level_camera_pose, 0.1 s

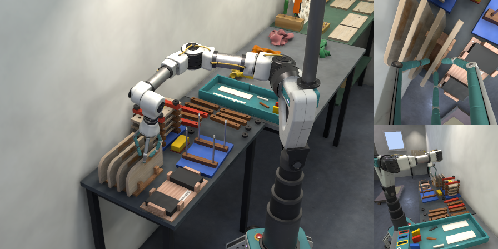R -176 1293 1624, -16 98 10, 83 19 -53, 38, tips 0 -26 199, 22 12 200, -22 13 200. Base. Camera 1437, 0 57 82, 100 0 0
R456823656484598510583519447038t500500500i500500500m500500500 B500500500

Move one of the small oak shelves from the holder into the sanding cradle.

R456830655484598510583519447034t500503500i497499500m503498500
